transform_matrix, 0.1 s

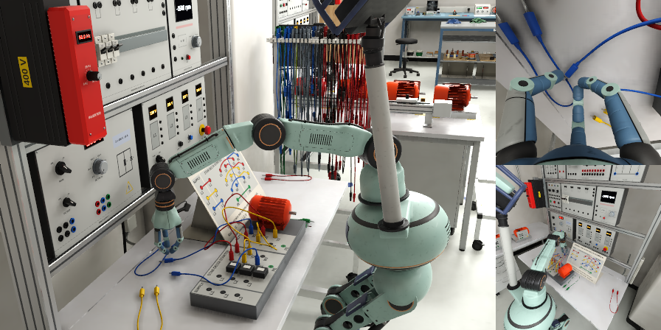R 560 359 57, 0 0 -100, -64 77 0, 18, tips 0 -34 146, 7 4 146, -9 5 147. Base. Camera -184 1589 881, 33 -87 -36, -94 -34 -3
matrix: -0.768 -0.640 0.001 0.560 -0.640 0.768 0.002 0.359 -0.002 0.001 -1.000 0.057; gripper: 0.018; thumb: 0.000 -0.034 0.146; index: 0.007 0.004 0.146; middle: -0.009 0.005 0.147
base: 0.000 0.000 0.000

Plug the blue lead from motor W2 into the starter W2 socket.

matrix: -0.774 -0.633 0.001 0.558 -0.633 0.774 0.003 0.358 -0.003 0.001 -1.000 0.051; middle: -0.008 0.005 0.146
